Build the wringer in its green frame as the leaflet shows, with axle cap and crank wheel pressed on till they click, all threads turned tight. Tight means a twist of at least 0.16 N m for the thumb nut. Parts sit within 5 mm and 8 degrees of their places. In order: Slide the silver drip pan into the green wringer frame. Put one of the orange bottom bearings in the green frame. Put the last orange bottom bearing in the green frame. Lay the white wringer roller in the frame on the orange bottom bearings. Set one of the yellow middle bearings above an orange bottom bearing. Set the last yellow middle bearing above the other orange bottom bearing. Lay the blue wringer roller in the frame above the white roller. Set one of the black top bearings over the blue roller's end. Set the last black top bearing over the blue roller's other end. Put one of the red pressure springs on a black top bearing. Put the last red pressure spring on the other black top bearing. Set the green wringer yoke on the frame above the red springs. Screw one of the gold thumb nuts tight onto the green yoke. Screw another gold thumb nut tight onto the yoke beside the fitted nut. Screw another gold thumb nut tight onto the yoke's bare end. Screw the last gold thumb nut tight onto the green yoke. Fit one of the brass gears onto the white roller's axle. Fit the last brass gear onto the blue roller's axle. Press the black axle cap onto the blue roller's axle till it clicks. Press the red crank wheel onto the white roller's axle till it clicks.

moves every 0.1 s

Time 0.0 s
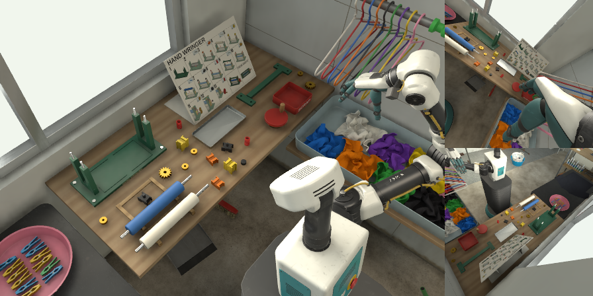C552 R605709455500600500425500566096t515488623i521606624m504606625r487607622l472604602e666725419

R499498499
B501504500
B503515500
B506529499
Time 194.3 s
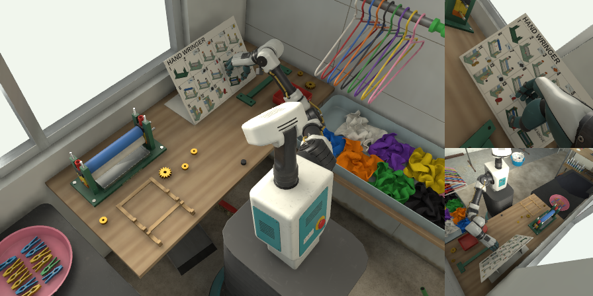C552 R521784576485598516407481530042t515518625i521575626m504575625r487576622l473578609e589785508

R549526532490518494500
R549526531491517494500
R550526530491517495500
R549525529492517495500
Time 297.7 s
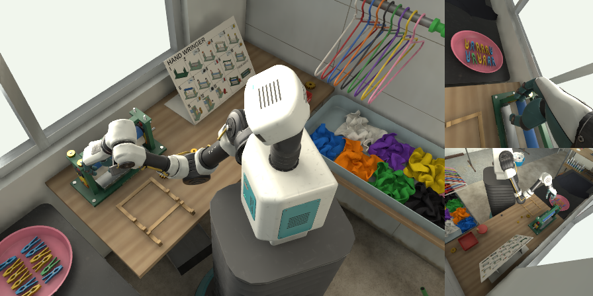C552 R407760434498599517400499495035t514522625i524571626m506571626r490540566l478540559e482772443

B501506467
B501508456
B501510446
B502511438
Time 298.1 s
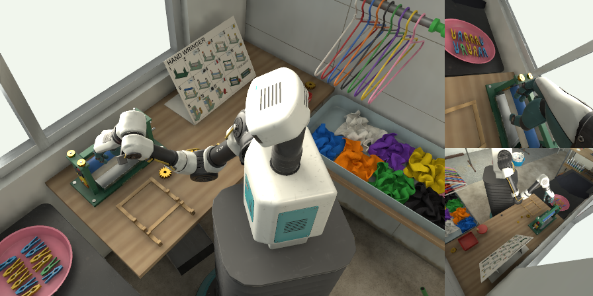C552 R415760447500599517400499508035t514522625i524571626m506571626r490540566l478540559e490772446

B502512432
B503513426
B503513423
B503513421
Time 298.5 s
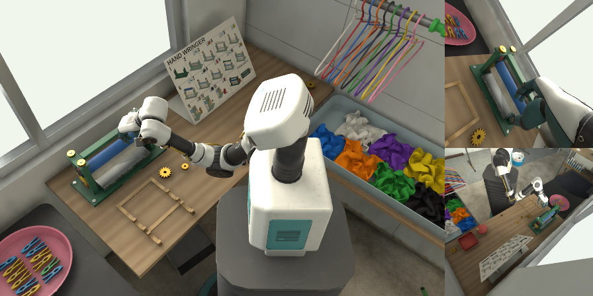C552 R432760467504599516404499529035t514522625i524571626m506571626r490540566l478540559e505772450

B502514421
B502514423
B502513426
B502512432
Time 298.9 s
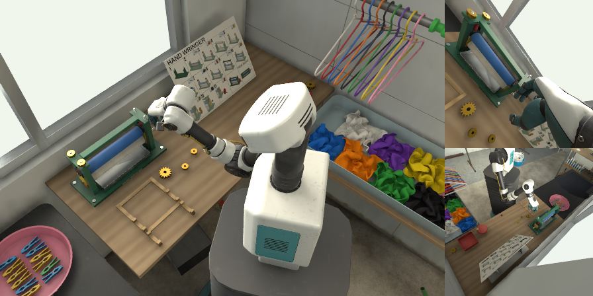C552 R455760483507599515413499550035t514522625i524571626m506571626r490540566l478540559e522772451

B502511439
B502509448
B502507457
B501505468
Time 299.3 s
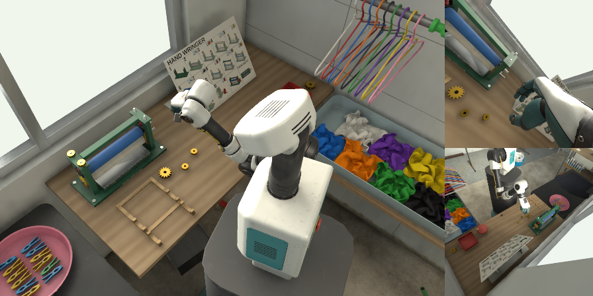C552 R472760492510599514423499563035t514522625i524571626m506571626r490540566l478540559e533772449

B500504478
B500502490
hold
hold
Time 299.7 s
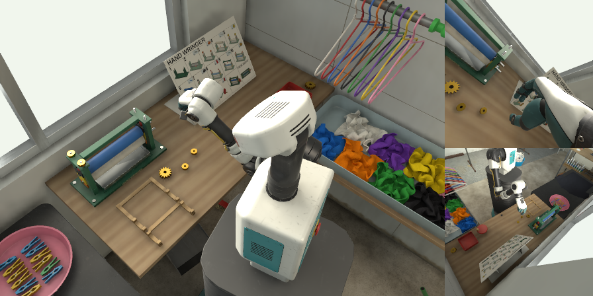C552 R477760494510599513425499566035t514522625i524571626m506571626r490540566l478540559e536772448

hold
hold
hold
R500512498t501499500i500502500m500502500
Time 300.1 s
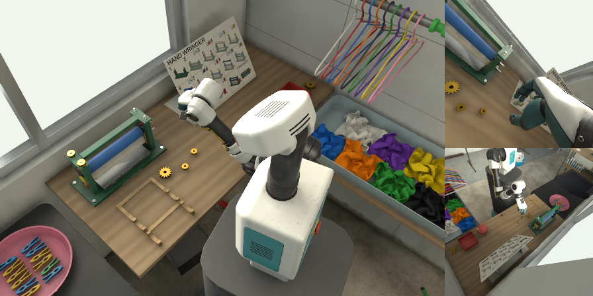C552 R476760494511599513425499566035t514522625i524571626m506571626r490540566l478540559e536772448

R499528498
R499546498
R498556497500500499500
R499562497
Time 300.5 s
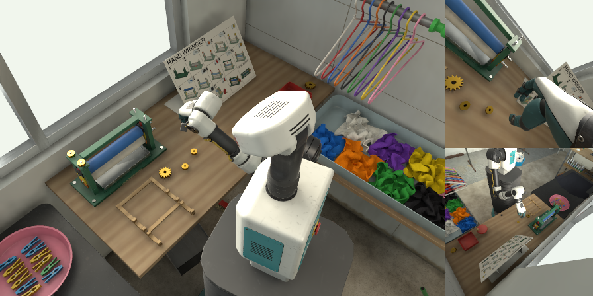C552 R476777493511599513425500566037t515521625i524573626m506573626r490540566l478540559e544777440

R498561497
R499551497
R500538498
R500520498
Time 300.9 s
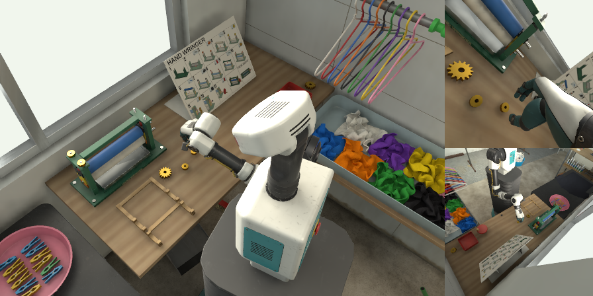C552 R476799493512598513425500566037t515521625i524573626m506573626r490540566l478540559e550781431

R500506499
hold
R500498499500499500500
hold
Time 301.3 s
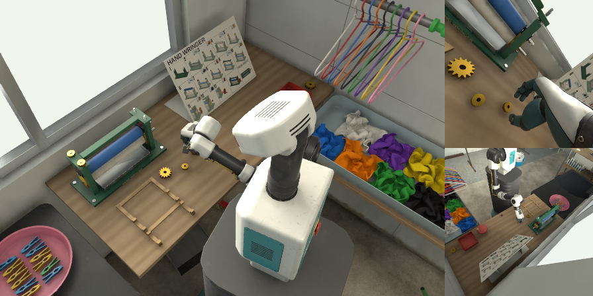C552 R476801493512598513425500566037t515521625i524573626m506573626r490540566l478540559e551781430

hold
hold
R499510499
R499521500
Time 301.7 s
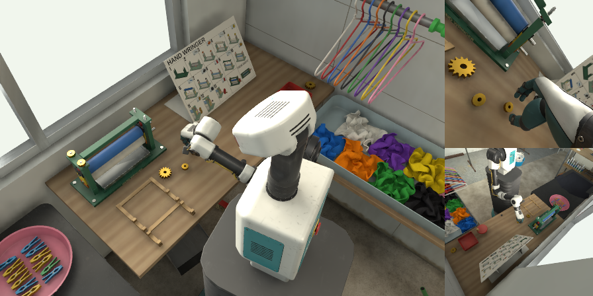C552 R475804493512598513425500566037t515521625i524573626m506573626r490540566l478540559e551781430

R499524499
R500518499
R500509499
hold
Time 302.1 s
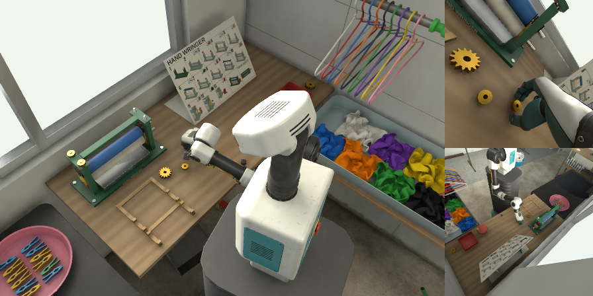C552 R475811493511598513425500566037t515521625i524573626m506573626r490540566l478540559e552782427

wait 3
Ri499501500
Ri499501499
R500499499
hold
hold
Rt500506500i501496501m500494500
Ri501490501m500488500
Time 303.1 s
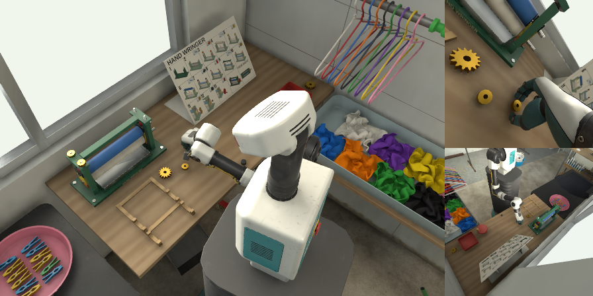C552 R475811493511598513425500566032t515524625i524572626m506570626r490540566l478540559e552782427

Rt500506499i500489500
Rt500506500i500493500
Rt500502499i500498499m500499499
Rt501515496i499494498m500494497r500500499l501500499
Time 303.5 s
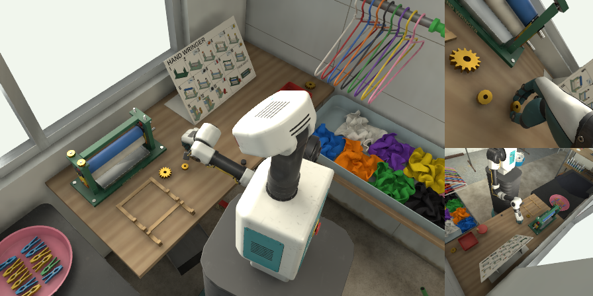C552 R475811493511598513425500566022t516527625i524564625m506564626r490540566l478540559e552782427

Rt502527491i498488496m499487494r500500497l501500497
Rt502529489i498486495m499485493
R500497499t501523492i498489496m500487494r500500497
R500490499t501522492r500500497l500500498
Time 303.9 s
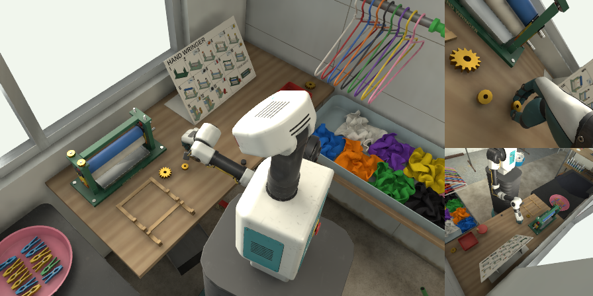C552 R475810493512598513425500566019t516529624i524562625m506563625r490540562l479540556e552782427

R499481499t501521493i498490497l500500498
R499474499i499491497m499488495r500500497l500501498
R500473499
R500481499t501520493m499489495r500501497l500501498
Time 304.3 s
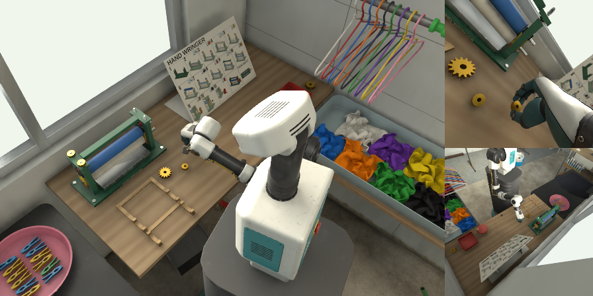C552 R475801493511598513425500566019t516529624i524562625m506563625r490540559l479541554e551781430

R500491499i498492497l500501498
Rt501519494r500501498l500501498
Rr500501498l500501498
Rt501520493
hold
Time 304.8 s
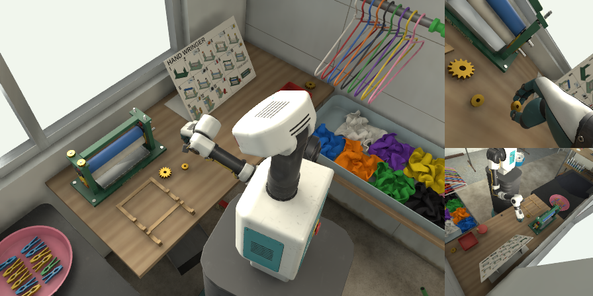C552 R475800493511598513425500566019t516529624i524562625m506563625r490541556l478542551e550781430

Rt500521492i498491497m500488495r499502499
hold
hold
R491486501500495499500t501522493i499490497
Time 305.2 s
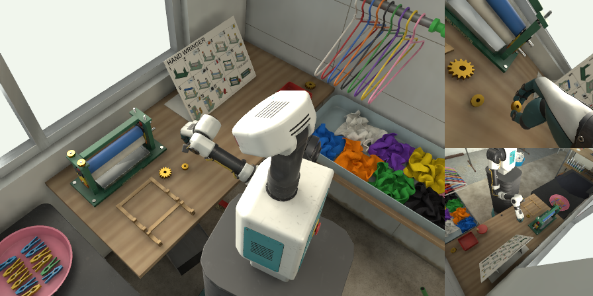C552 R475800493511598513425500566019t516529624i523562625m506563625r490543555l478542551e550781430

R482472502499490498500
R472456504497485496500t501524492m499487495
R467448504496482495500t501522493
R463442506496480496500t501523492
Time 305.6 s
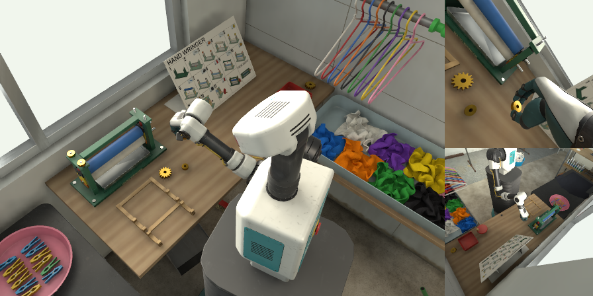C552 R465785494514598512414506550019t515529624i524562625m506563625r490543555l478542551e536776439

R463443506496479497500t501521493i498491497m500488494
R462445508497480498500t501520494i498492498m500488495
R459448510497481500500
R453454513497482502500t501523492i498490497m500487494
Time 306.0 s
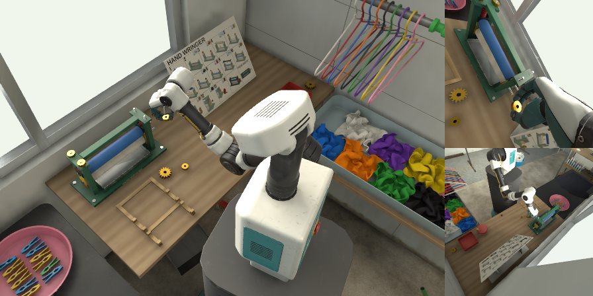C552 R449763498514598511403511523019t515529624i523562625m506563625r490543555l478542551e514761450

R449462515498483503500t501525491i498489496m500486494
R446474515499483504500t502527489i498488495m500485493
R447486513499484505500t502526490i499489496
R462503508500489504500
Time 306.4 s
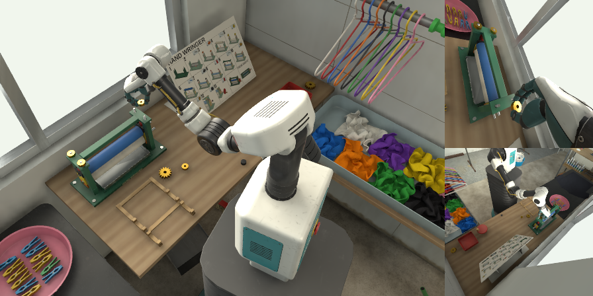C552 R427753504507599511400507499018t515529624i524562625m507563625r490543555l478542551e498741455

R481517504501494503500t502527490i498489496
R495517501
Rt501524492i498490497m499486494
Rt500517495i499494498m499489496
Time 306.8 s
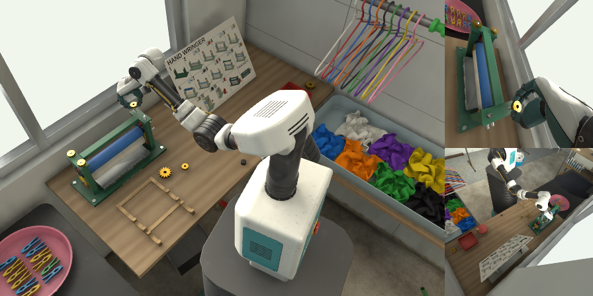C552 R422758506504599511400505493018t515529624i524562625m507563625r490543555l478542551e496740455

R500498498
Rt501517495m499490496
Rt501517495
hold
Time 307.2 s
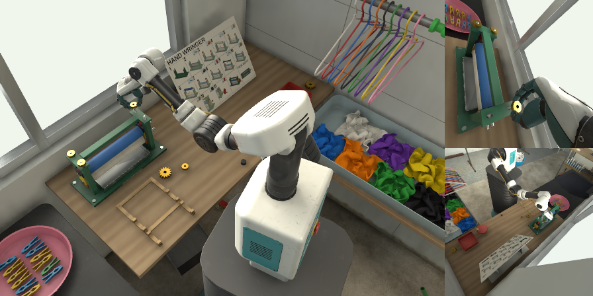C552 R422758506504599512400505493019t515529624i524562625m506563626r490543555l478542551e496740454

Rt501518494m500489495
hold
hold
Rt502520494i498492498m499488495
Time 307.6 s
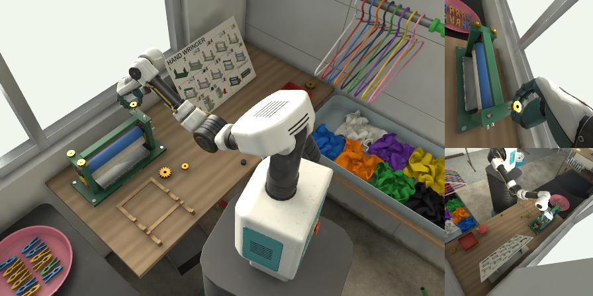C552 R422758506504599512400505494019t515529624i524562625m506563625r490543555l478542551e496740454

Rt502521493
R500501499501499502500
R500503499503498505500t501520493
R501503499503498504500
